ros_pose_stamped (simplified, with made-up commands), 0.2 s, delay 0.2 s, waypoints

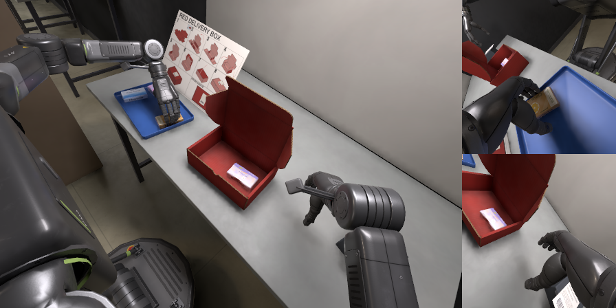R 475 -292 163, -1 0 -100, 87 49 -1, 84, tips 15 -3 124, 21 96 125, 4 96 125, -12 96 121, -28 97 106. L 450 314 40, 0 0 -100, 27 96 0, 74, tips 15 -2 125, 21 -91 125, 4 -91 125, -12 -92 122, -27 -90 109. Base. Camera 130 -290 635, 50 38 -78, 71 -70 11
right_pose: {position: {x: 0.4746, y: -0.2919, z: 0.1634}, orientation: {x: -0.507, y: -0.862, z: 0.002, w: 0.002}}
right_gripper: {position: 0.0841}
right_thumb: {thumb_x: 0.0147, thumb_y: -0.0027, thumb_z: 0.1243}
right_index: {index_x: 0.0212, index_y: 0.0965, index_z: 0.1252}
right_middle: {middle_x: 0.0041, middle_y: 0.0964, middle_z: 0.1253}
right_ring: {ring_x: -0.0122, ring_y: 0.0965, ring_z: 0.1214}
right_little: {little_x: -0.0279, little_y: 0.0970, little_z: 0.1062}
left_pose: {position: {x: 0.4502, y: 0.3144, z: 0.0396}, orientation: {x: -0.136, y: -0.991, z: 0.001, w: 0.002}}
left_gripper: {position: 0.0742}
left_thumb: {thumb_x: 0.0148, thumb_y: -0.0020, thumb_z: 0.1247}
left_index: {index_x: 0.0207, index_y: -0.0913, index_z: 0.1251}
left_middle: {middle_x: 0.0035, middle_y: -0.0910, middle_z: 0.1248}
left_ring: {ring_x: -0.0121, ring_y: -0.0920, ring_z: 0.1219}
left_little: {little_x: -0.0271, little_y: -0.0902, little_z: 0.1088}
base: {forward: 0.0000, left: 0.0000, turn_left: 0.000}

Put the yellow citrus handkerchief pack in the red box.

right_pose: {position: {x: 0.4745, y: -0.2925, z: 0.1633}, orientation: {x: -0.504, y: -0.864, z: 0.002, w: 0.001}}
right_gripper: {position: 0.0830}
right_thumb: {thumb_x: 0.0151, thumb_y: -0.0021, thumb_z: 0.1243}
right_index: {index_x: 0.0211, index_y: 0.0956, index_z: 0.1251}
right_middle: {middle_x: 0.0039, middle_y: 0.0955, middle_z: 0.1254}
right_ring: {ring_x: -0.0122, ring_y: 0.0967, ring_z: 0.1214}
right_little: {little_x: -0.0276, little_y: 0.0971, little_z: 0.1064}
left_pose: {position: {x: 0.4568, y: 0.3394, z: 0.0395}, orientation: {x: -0.136, y: -0.991, z: 0.001, w: 0.002}}
left_gripper: {position: 0.0741}
left_thumb: {thumb_x: 0.0148, thumb_y: -0.0016, thumb_z: 0.1238}
left_index: {index_x: 0.0206, index_y: -0.0907, index_z: 0.1251}
left_middle: {middle_x: 0.0036, middle_y: -0.0902, middle_z: 0.1252}
left_ring: {ring_x: -0.0121, ring_y: -0.0922, ring_z: 0.1219}
left_little: {little_x: -0.0277, little_y: -0.0925, little_z: 0.1082}
base: {forward: 0.0000, left: -0.0004, turn_left: 0.000}
